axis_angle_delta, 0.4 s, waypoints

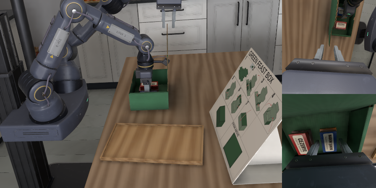R 488 -57 42, 0 0 -100, 1 -100 0, 64. L 586 164 274, -6 -26 -96, -100 -3 7, 32. Base. Camera 615 -1375 699, -11 89 -45, 99 8 -8

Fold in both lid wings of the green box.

right position: 0.0 -0.3 4.8; rotation: 0.28 -0.12 0.95 1.0
left position: 0.0 0.0 0.0
base: 0.0 0.0 0.0
